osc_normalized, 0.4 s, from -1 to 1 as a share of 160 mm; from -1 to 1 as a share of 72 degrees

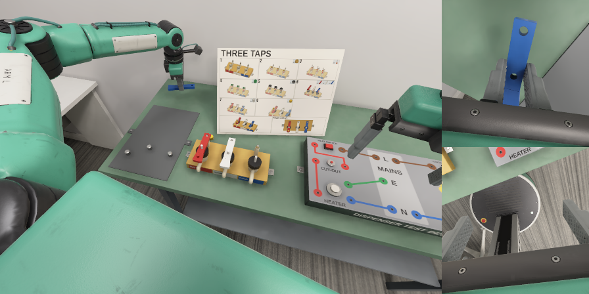R 395 -154 288, 0 0 -100, 0 -100 0, 110. L 679 484 81, 11 5 -99, -85 -51 -12, 21. Base. Head 25 52. Camera 123 33 545, 55 26 -79, 43 -90 0

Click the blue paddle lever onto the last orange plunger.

[0.000, 0.000, 0.000, 0.000, 0.000, 0.000, -1.00, -0.427, -0.397, 0.155, -0.003, 0.014, 0.176, 0.79, 0.000, 0.000, 0.000, 0.000, 0.000]
